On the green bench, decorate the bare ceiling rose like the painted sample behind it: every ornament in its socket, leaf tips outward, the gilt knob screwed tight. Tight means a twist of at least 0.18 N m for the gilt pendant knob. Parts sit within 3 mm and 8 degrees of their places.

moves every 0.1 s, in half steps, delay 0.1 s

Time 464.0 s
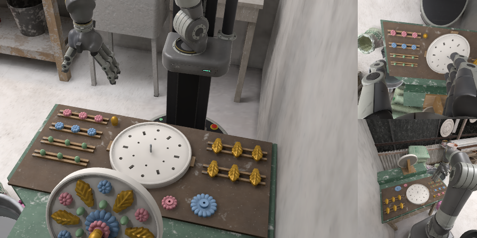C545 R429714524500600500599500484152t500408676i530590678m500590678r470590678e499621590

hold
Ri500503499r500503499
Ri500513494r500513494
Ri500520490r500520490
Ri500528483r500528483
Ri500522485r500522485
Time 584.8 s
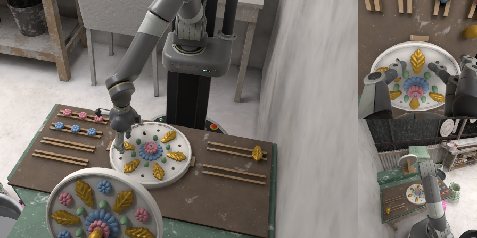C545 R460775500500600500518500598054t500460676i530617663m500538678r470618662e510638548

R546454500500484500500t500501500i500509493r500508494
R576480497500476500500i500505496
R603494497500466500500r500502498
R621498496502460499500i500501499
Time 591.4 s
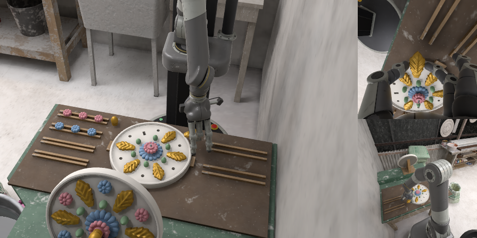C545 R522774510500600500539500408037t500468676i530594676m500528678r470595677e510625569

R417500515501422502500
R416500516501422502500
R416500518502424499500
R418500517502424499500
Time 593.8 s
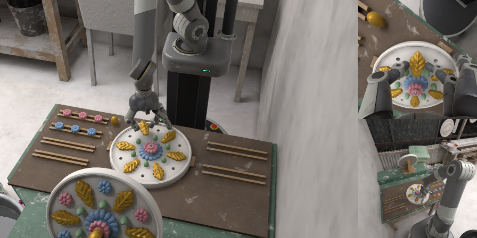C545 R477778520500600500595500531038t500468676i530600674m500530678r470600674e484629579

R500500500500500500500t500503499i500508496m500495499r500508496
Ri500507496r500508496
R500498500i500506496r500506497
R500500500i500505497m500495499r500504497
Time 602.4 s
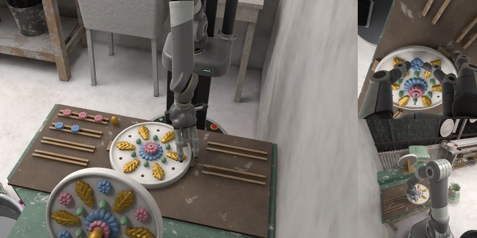C545 R513779504500600500530500405028t500472676i530595676m500524678r470598675e507629562

R500520500
R500522500
R498518501
R497512499
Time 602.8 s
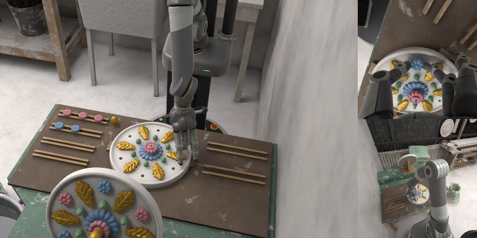C545 R513782504500600500530500405028t500472676i530595676m500524678r470598675e506631559

R500506500
hold
hold
hold
Rt500504499m500494499
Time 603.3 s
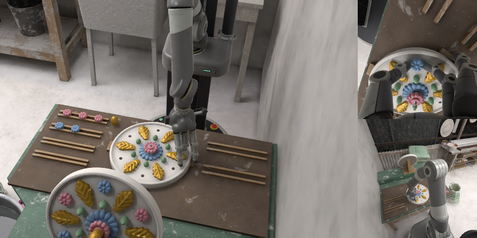C545 R512783504500600500530500405028t500472676i530595676m500524678r470598675e506632558

R500502500500502500500t500499500m500499500
Rt500498500m500501500
Rt500497500m500502499
Rt500496500m500504499
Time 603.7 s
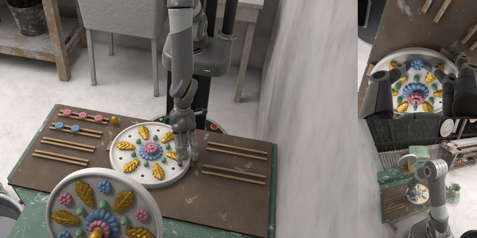C545 R512783504500600500529500404032t500471675i530595676m500527678r470598675e506632558

R498498501t500496500
R498486501t500496500
R498468501i500510495m500502500r500509495
R493448504t500499500i500519489r500516491
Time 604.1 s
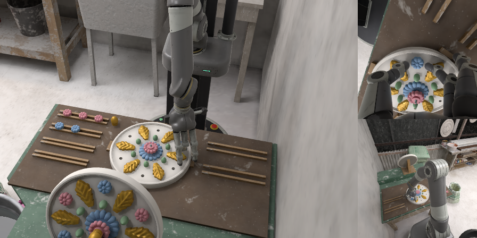C545 R512780504500600500529499404039t500467676i530597675m500529677r470599675e507630561

R481436508i500520488m500501501r500516490
R453454519502502499500i500518488m500501501r500513491
R423484530502504499500i500513491r500510492
R398498539502504499500i500508494r500509492
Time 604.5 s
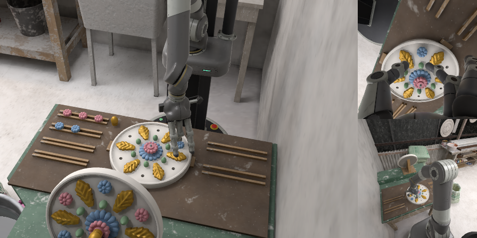C545 R502771508500600500528499404041t500467676i530620661m500531678r470618663e505625571

R383500548501504502500i500504496r500507494
R377500551501506502500
R379500550500506500500i500501499
R378500548500506500500i500503497
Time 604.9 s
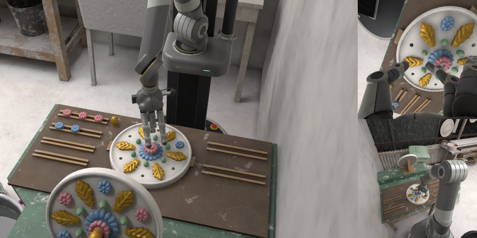C545 R475770519501600499525499403041t500467676i530620661m500531678r470625657e498625577

R377500551501506502500i500503497
R379500550501504502500i500505496
R378500548501504502500
R382500546501506502500i500505496
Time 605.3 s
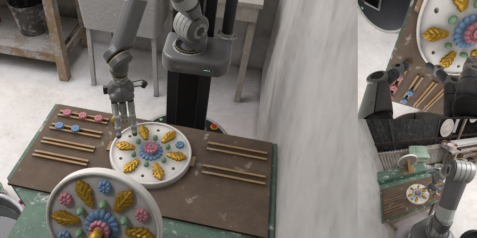C545 R445770531501600500521499402041t500467676i530623659m500531678r470625657e488627581

R390502544501506502500
R414514535
R443526524501502502500
R472530511e467518498
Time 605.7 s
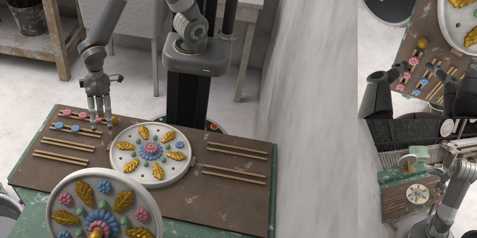C545 R429774538501600500518500402041t500467676i530625657m500531678r470625657e478631582

R492526502
R498514501
hold
hold
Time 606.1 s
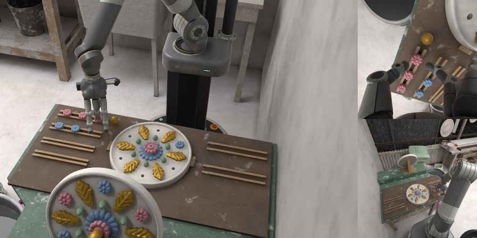C545 R427777539500600500518500402041t500467676i530625657m500531678r470625657e475633581

hold
R500510500
R500522500
R498530501
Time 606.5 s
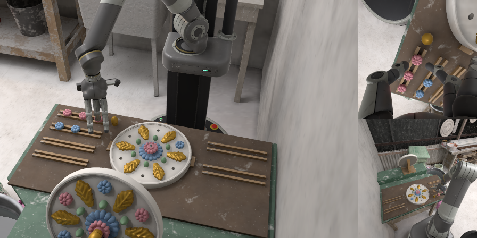C545 R427780539500600500518500402041t500467676i530625657m500531678r470625657e474634581

R498532501
R500526500
R503518501
R500510500
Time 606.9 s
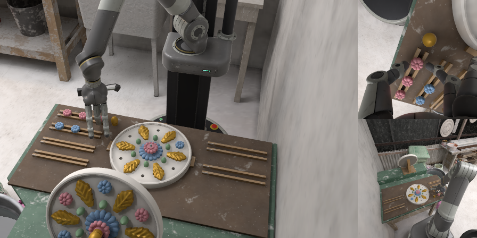C545 R427786539500600500518500402041t500467676i530625657m500531678r470625657e470637578

hold
R500500500
hold
Rt500504500m500495500
hold
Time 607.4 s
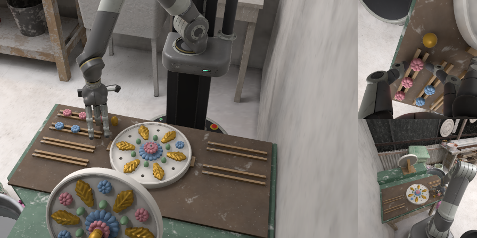C545 R427786539500600500518500402037t500468676i530625657m500529678r470625657e470637578

Rt500504500m500495500
Rt500504500m500495500
Rt500504500m500495500
Rt500500501m500498499
Rt500502499i500498502m500494498r500499501
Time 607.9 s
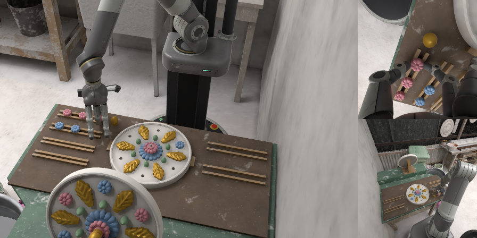C545 R427786539500600500518500402030t500471676i530625657m500525679r470625657e470637578

Rt500506498i500494505m500490496r500495504
Rt500507497i500493506m500488496r500492507
Rt500507498i500493506r500492506
R500496500t500508498i500492506r500492506
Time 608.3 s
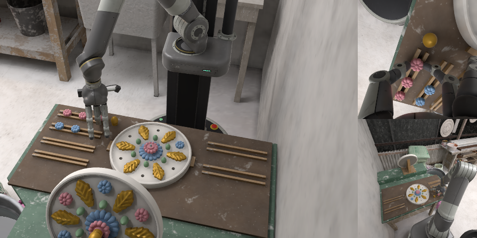C545 R427786539500600500518500402029t500472675i530619662m500524678r470619662e470637578

R500484500i500492506r500492506
R503468501i500492506r500492505
R511442499500496500500t500507498i500492505r500492505
R522426495500488500500r500492505
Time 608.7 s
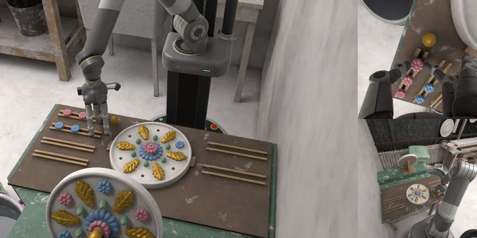C545 R428781539500600500518500402028t500472675i530611668m500524678r470609669e475633581

R552444488500470500500i500497502r500492505
R586474478502454499500i500496502r500493504
R613492473502442499500
R627498470500434500500
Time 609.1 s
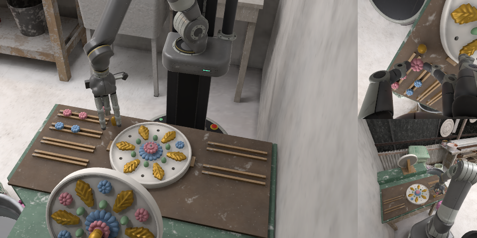C545 R446770534500600500550500413028t500472675i530603673m500524678r470600675e487626585

R632500471499430498500i500497502r500498500
R631500470501430497500i500496502
R627500470501432497500i500497501r500498501
R621502471499436498500i500499500r500497501
